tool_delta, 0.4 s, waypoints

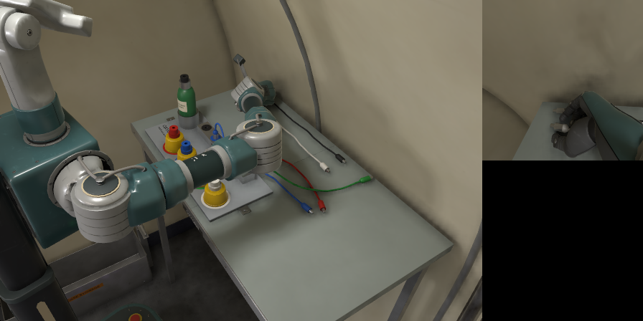R 40 781 1186, -34 68 65, 89 1 46, 13, tips 16 27 124, 15 67 125, 6 43 74, -10 40 66, -22 39 60. Base. Camera 794, 0 67 74, 100 0 0

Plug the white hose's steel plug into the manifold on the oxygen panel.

R496500502500500500493t499505500i500496500m500500499r500500500l501500499 B500499500
